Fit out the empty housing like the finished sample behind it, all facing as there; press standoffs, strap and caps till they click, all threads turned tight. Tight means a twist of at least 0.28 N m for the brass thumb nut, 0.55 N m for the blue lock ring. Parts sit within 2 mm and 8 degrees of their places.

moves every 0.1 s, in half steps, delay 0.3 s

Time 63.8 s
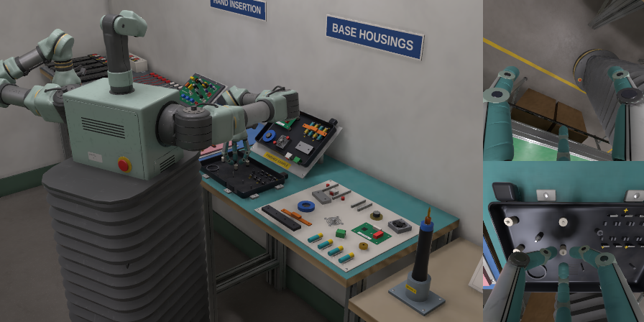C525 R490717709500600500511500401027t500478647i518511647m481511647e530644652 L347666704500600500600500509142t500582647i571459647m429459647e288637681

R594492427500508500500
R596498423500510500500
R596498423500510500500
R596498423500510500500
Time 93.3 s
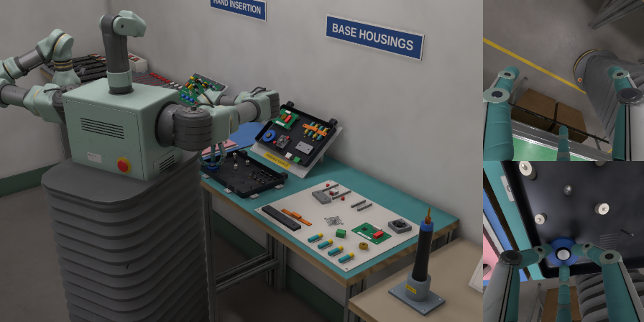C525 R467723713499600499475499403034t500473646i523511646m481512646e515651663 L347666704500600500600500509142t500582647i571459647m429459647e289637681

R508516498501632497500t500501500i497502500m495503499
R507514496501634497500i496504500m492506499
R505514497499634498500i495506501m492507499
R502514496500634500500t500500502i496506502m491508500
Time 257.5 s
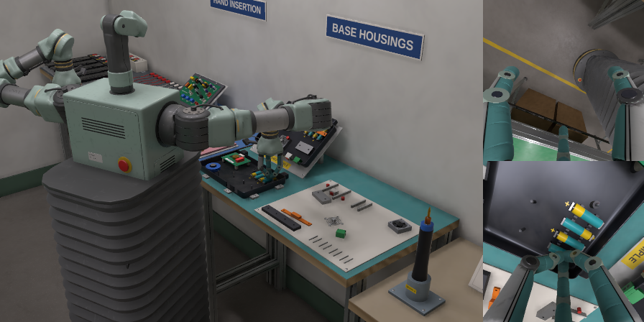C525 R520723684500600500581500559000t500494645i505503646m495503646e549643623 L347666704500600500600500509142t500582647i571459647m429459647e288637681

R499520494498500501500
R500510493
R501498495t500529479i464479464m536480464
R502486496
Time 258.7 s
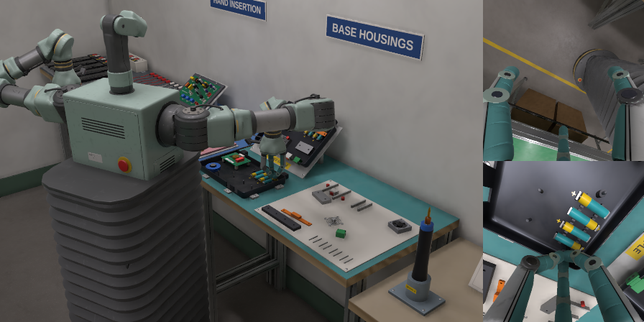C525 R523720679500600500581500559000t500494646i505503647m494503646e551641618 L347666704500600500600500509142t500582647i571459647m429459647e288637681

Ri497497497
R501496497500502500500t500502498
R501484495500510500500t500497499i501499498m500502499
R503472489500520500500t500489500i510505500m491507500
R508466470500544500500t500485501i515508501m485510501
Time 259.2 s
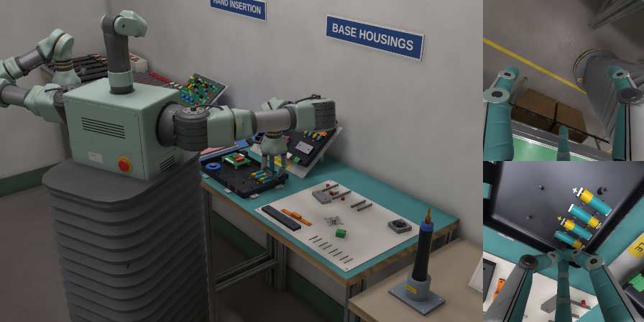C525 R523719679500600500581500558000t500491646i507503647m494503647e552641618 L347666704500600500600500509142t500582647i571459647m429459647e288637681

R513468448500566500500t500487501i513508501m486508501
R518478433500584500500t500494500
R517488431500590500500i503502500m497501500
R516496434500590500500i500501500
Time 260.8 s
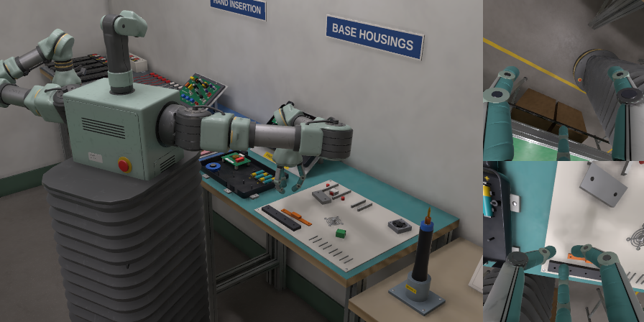C525 R532713642500600500518500402029t500478647i520511647m480512647e556644576 L347666704500600500600500509142t500582647i571459647m429459647e288637681

R516506437500590500500
R515520440500588500500
R513532443500582500500
R510538462500562500500
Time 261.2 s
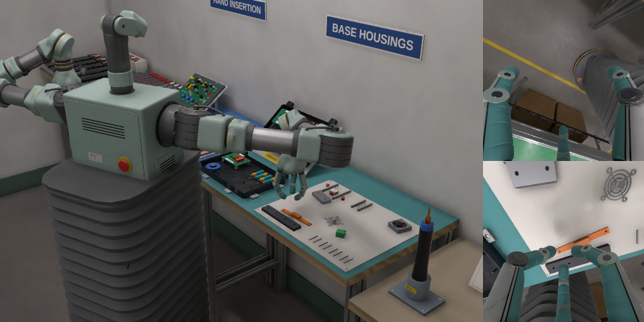C525 R536714629500600500454500411029t500478647i520511647m480512647e553643564 L347666704500600500600500509142t500582647i571459647m429459647e288637681

R504534479500538500500
R501520495500518500500
R499508498
hold
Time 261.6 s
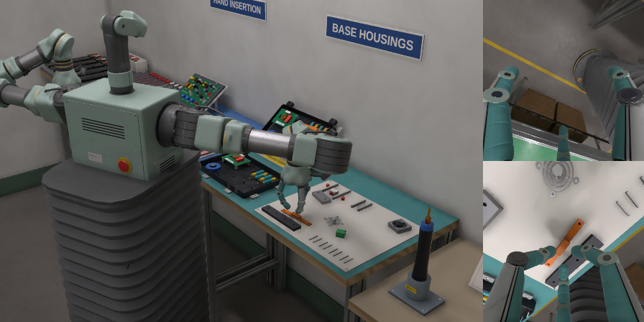C525 R537720623500600500426500433029t500478647i520511647m480512647e551643557 L347665704500600500600500509142t500582647i571459647m429459647e288637681

hold
hold
hold
hold
R498498501
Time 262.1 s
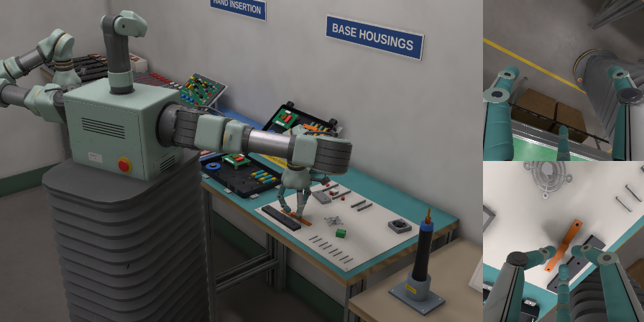C525 R537721623500600500424500435029t500478647i520511647m480512647e551643557 L347666704500600500600500509142t500582647i571459647m429459647e288637681

hold
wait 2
R499506498
R497516499
R497522499
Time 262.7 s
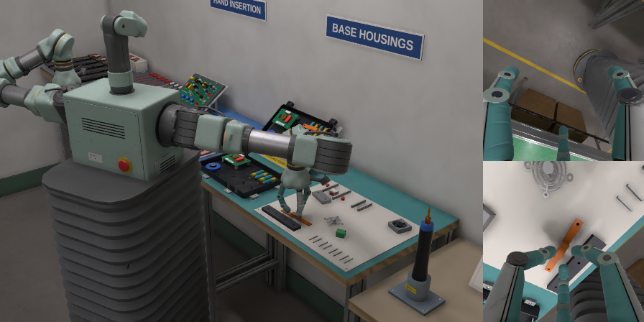C525 R537722623500600500424500435029t500478647i520511647m480512647e551644557 L347666704500600500600500509142t500582647i571459647m429459647e288637681

R499522498
hold
hold
R499498498
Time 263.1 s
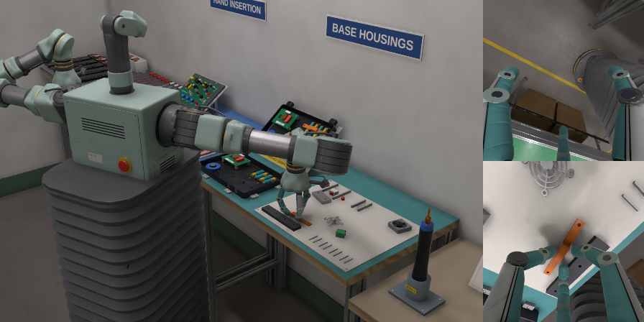C525 R537726624500600500424500435029t500478647i520511647m480512647e552645558 L347666704500600500600500509142t500582647i571459647m429459647e288637681

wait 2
Rt500505500i496498500m505497500
hold
Rt500506500i495498500m505497500
Rt500501500i495497500m505496500
Rt500502499i499499499m502498499
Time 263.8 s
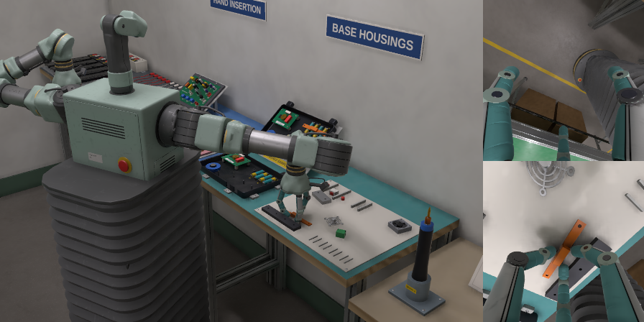C525 R537726623500600500424500435025t500480647i518510647m482511647e552645558 L347666704500600500600500509142t500582647i571459647m429459647e288637681

Rt500505497i496497497m506496496
Rt500509496i493495496m508495495
hold
R499492498i493495497m507495496
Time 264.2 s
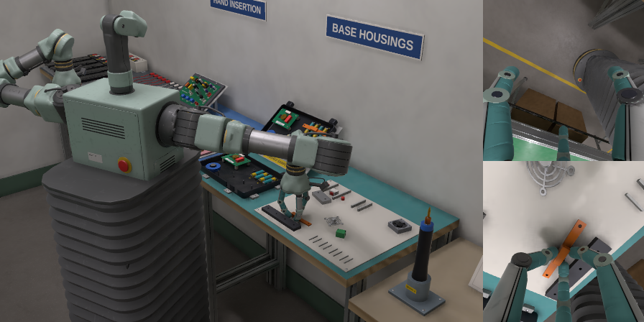C525 R537726623500600500424500435019t500482647i515509646m486509647e552645558 L347666704500600500600500509142t500582647i571459647m429459647e288637681

R499480498i496496497m505495497
R498462504m502495498
R496444512i499495499
R486438534
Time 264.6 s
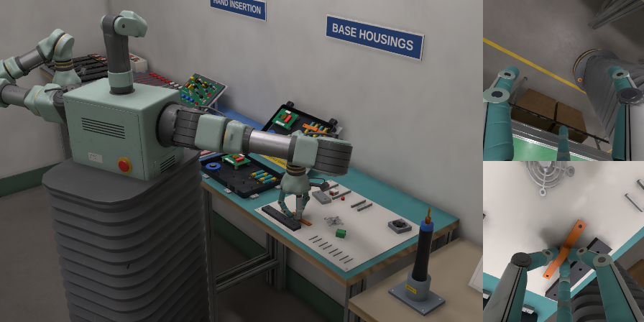C525 R537726623500600500424500435013t500483646i511509645m490509645e552645558 L347666704500600500600500509142t500582647i571459647m429459647e288637681

R474446569500502500500i500495499m500494499
R462466600500504500500e526518613
R458484616500504500500e524518633
R455494620500504500500e513522642
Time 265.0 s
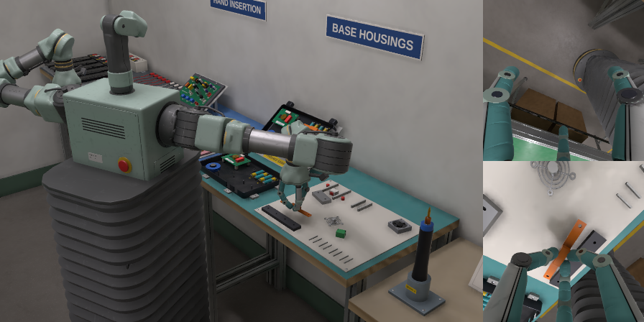C525 R535715630500600500424500435013t500483647i511508645m491508644e553644563 L347665703500600500600500509142t500582647i571459647m429459647e288637681

R455496620500504500500i497497498m504496498e503522641
R455496620502506499500
R457498619
R454498618500504500500
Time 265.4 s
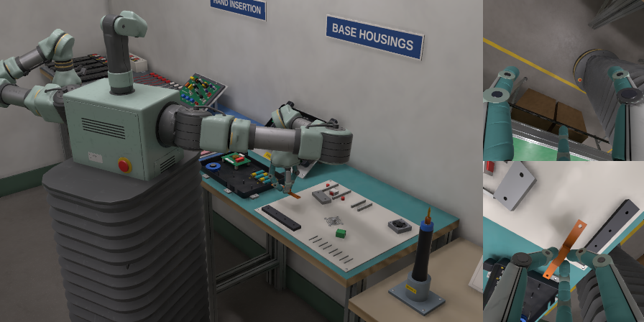C525 R528713649500600500422500437013t500482647i510508644m490508645e556648588 L347666704500600500600500509142t500582647i571459647m429459647e288637681

R455498620500504500500
R458504612
R464514599503504501500
R475524571
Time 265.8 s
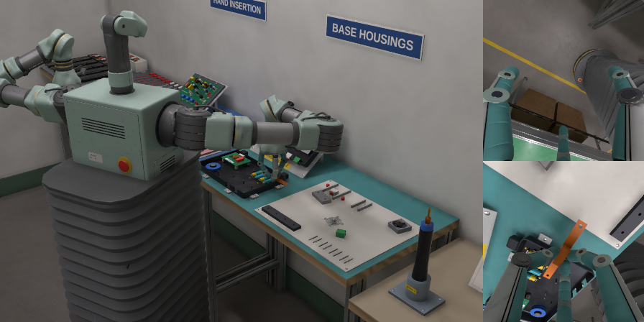C525 R519713675500600499420500440013t500483647i510508644m491508645e552651613 L347666704500600500600500509142t500582647i571459647m429459647e288637681

R486532539
R496528512
R500516500
hold
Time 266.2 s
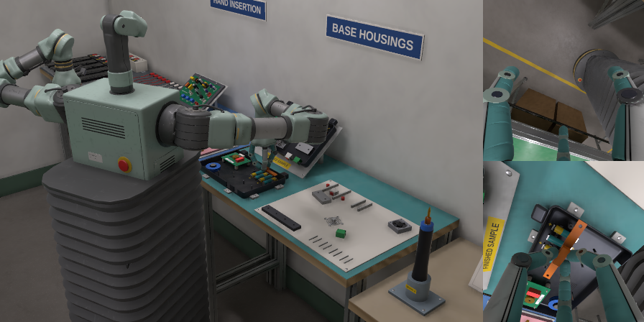C525 R513716690500600500419500441013t500483647i510508644m491508645e546654627 L347666704500600500600500509142t500582647i571459647m429459647e288638681

hold
hold
hold
hold
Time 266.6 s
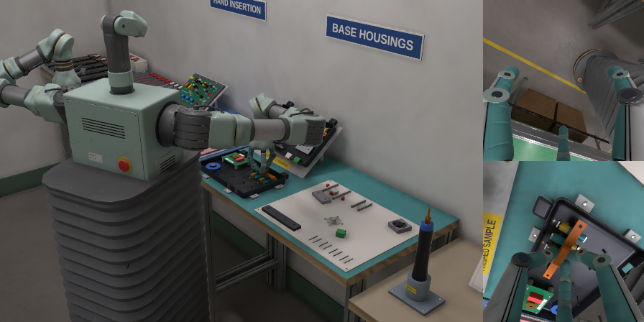C525 R513720690500600500419500441013t500483647i510508644m491508645e545656628 L347666704500600500600500509142t500582647i571459647m429459647e288638681

hold
R502498496
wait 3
R498498497507500491500
R497498495512502486500
R497500495512502486500
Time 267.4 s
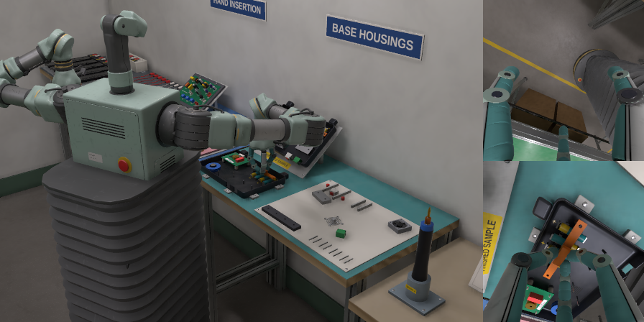C525 R513720690500600500419500441013t500483647i510508644m491508645e546656627 L347666704500600500600500509142t500582647i571459647m429459647e288638681

R500502496t500507497i498496499m503494498
R501506497
R502508499
R501510497
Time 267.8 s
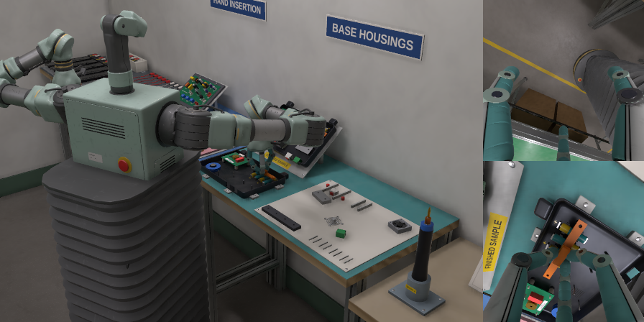C525 R513720690508600506419510442013t500483647i510508644m491508645e546656627 L347666704500600500600500509142t500582647i571459647m429459647e288638681

R499510498
hold
hold
hold
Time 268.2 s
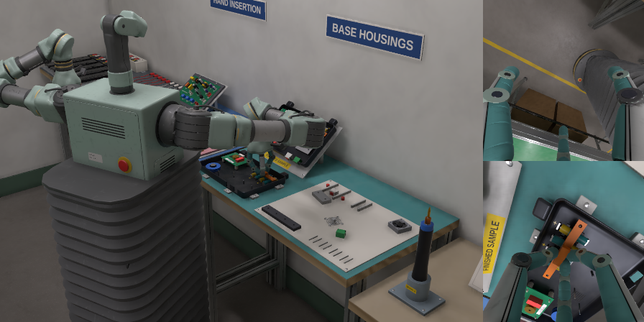C525 R513722690508600506419510442013t500483647i510508645m491508645e546657627 L347666704500600500600500509142t500582647i571459647m429459647e288638681

Rt500506497i498497498m502497498
Rt500502499i499499499m501499499
Rt500499500i501500500m499500500
Rt500498500i502501500m498501500
Rt500497500i503502500m497501500
Rt500496499i504502500m496502500
Ri506502501m493502501
Rt500498500i506501502m493502502
Ri505501502
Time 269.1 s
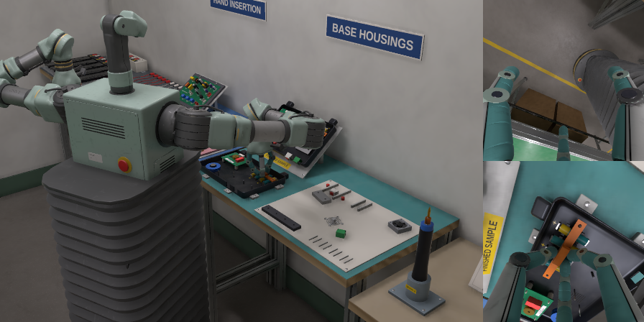C525 R513722690508600506419510442018t500479647i512510644m489509645e546657627 L347666704500600500600500509142t500582647i571459647m429459647e288638681

R501490497m497501501
R501484497m498500500
R501476497i501500500
R501476497i501500500
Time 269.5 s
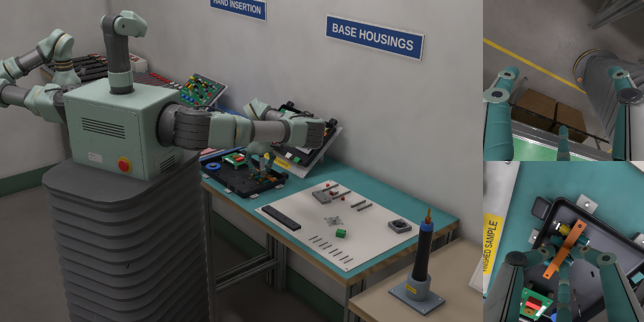C525 R513722690508600506419510442028t500476647i518511646m482511646e546657627 L347666704500600500600500509142t500582647i571459647m429459647e288638681

R501482497
hold
hold
hold
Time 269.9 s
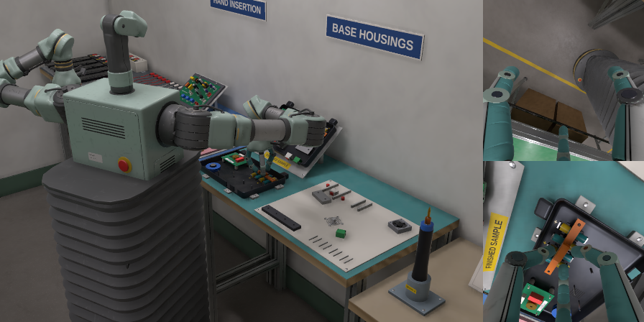C525 R513719690508600506419510442030t500476647i519511646m481511646e546655627 L347666704500600500600500509142t500582647i571459647m429459647e288638681

R507498503493500509500t500505500i496498500m504498500
R510498505488500514500
R509498504488500514500t500505500i496497500m504498500
Rt500505500i496497500m504498500
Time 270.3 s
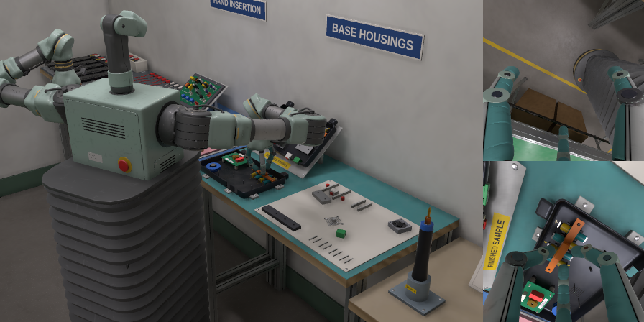C525 R513718690506600505419508442028t500477647i519511647m481511646e546655627 L347666704500600500600500509142t500582647i571459647m429459647e288638681

Rt500505500i496497500m504498500
R501498497t500505500i496498500m504497500
Rt500505500i495498500m504497500
Rt500505500i495498500m504497500
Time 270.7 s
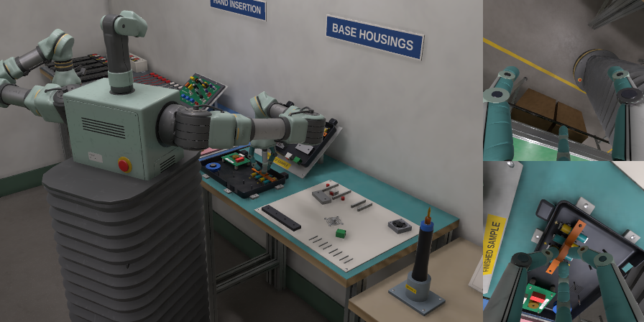C525 R514719691500600499419500442015t500485647i513507647m487508647e546655628 L347666704500600500600500509142t500582647i571459647m429459647e288638681

Rt500505500i495497500m504498500
Rt500505500i495497500m504498500
Rt500505500i495497500m505498500
Rt500504500m505497500
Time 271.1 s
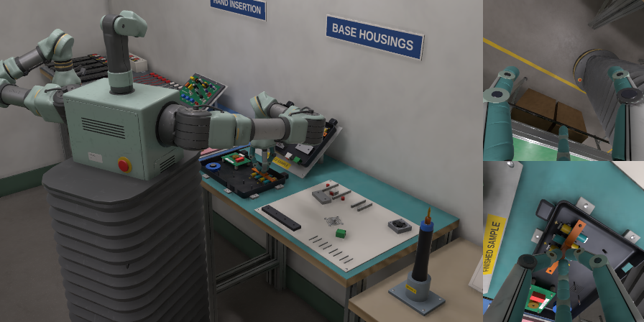C525 R514719691500600500419500442003t500491647i508505647m491505647e546655628 L347666704500600500600500509142t500582647i571459647m429459647e288638681

R501502497t500504498i496497497m503498498
R501506497t500506497i493495496m506496496
R501512497t500506497
R501518497m506496497
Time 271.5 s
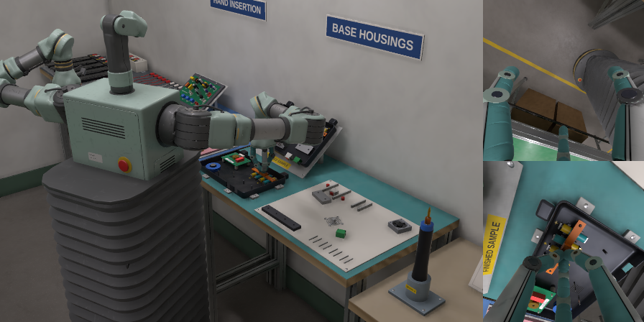C525 R514719691500600500419500442000t500493648i507504648m493504648e546655628 L347666704500600500600500509142t500582647i571459647m429459647e288638681

R502526499
R502534499t500508496i490494495m509495495
R502538499t500509496
R502540499t500510495i488493494m510494494
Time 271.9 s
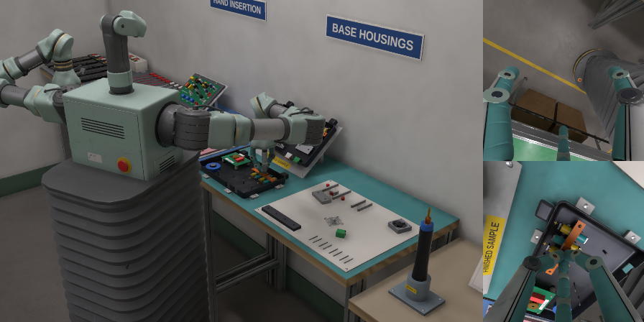C525 R514719691500600500419500442000t500493647i506504647m493504647e545655628 L347666703500600500600500509142t500582647i571459647m429459647e288637681

Rt500511495i487493494m511494494
Rt500512494i486492493m512493493
R501528497i486492493m513492493
R501516497t500513493i485491492m513491492
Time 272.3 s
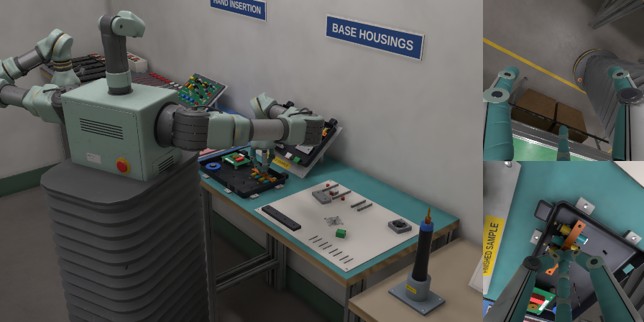C525 R514720691500600500419500442000t500494647i506503646m494504646e545656628 L347666703500600500600500509142t500582647i571459647m429459647e289637681

R501506497i484491491m514490491
R501498497t500514492i483490490m515490490
Rt500515491i482489488m517490489
R500498496t500516491i481488487m518489488
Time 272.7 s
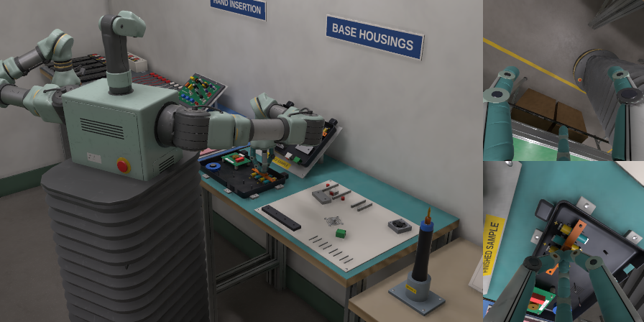C525 R514719691500600499419500442000t500494647i505504646m494504646e545655628 L347666704500600500600500509142t500582647i571459647m429459647e289637681

Rt500517490i480488486m519489487
Ri479487485m520488486
Rt500518489i478487484m521488485
R501496497
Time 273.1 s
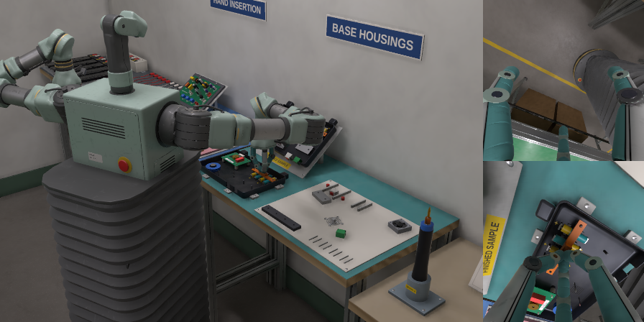C525 R514719691500600500419500442000t500494647i505503647m494504647e545655628 L347666704500600500600500509142t500582647i571459647m429459647e288638681

R501486497t500506495i490494492m509494492
R506474494t500484499i513507499m487507499
R521468480t500466500i528516500m471516500
R541468464500502500500t500469500i530518501m471517501
R565476442500504500500t500479500
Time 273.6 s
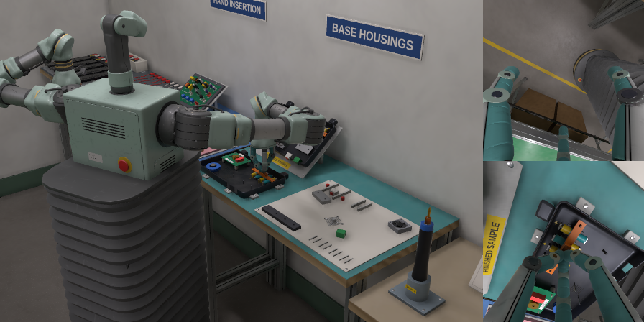C525 R514717691500600500419500442000t500491646i506503645m493504645e546654628 L347666704500600500600500509142t500582647i571459647m429459647e288638681

R583486429m491506500
R593494421500506500500i504502500
R596498419500506500500
R595498417500506500500
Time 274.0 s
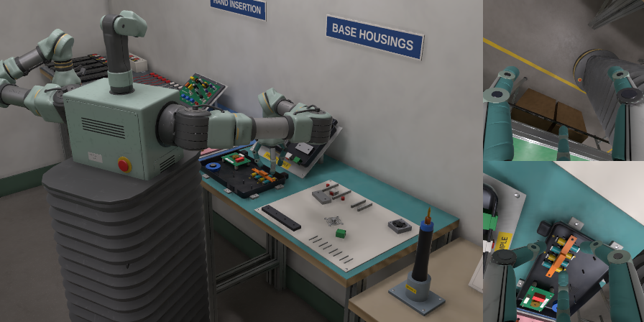C525 R525713682500600500418500443065t500459647i535520647m465520646e551650616 L347666704500600500600500509142t500582647i571459647m429459647e288638681

R595498417500506500500
R595498417500506500500
R595498417500506500500
R595498417500506500500
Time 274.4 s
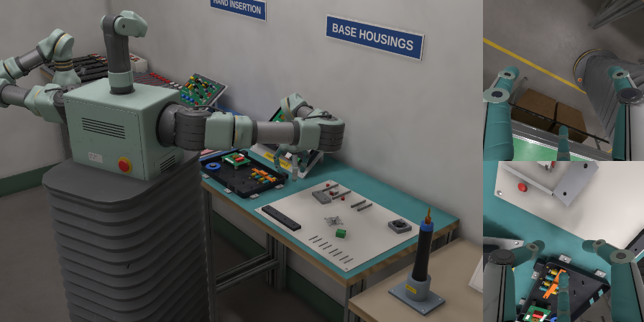C525 R545713665500600500415500447067t500458647i536521647m464521646e556648598 L347666704500600500600500509142t500582647i571459647m429459647e288638681

R595498417500508500500
R595498417499508498500
R594498420499508498500
R594498420500506500500
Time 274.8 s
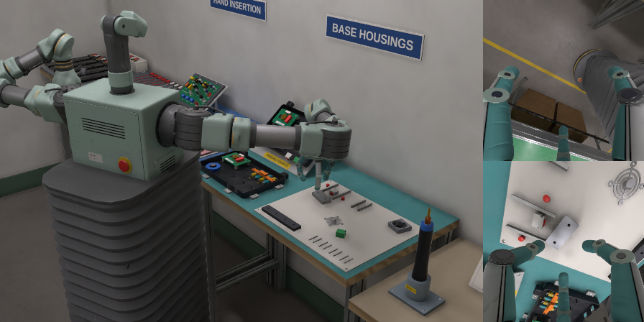C525 R563713650499600500413499451067t500458647i536521647m464521646e556646581 L347666704500600500600500509142t500582647i571459647m429459647e288637681

R594498420500506500500
R595498417502506499500
R593496418499508498500
R595496417499508498500
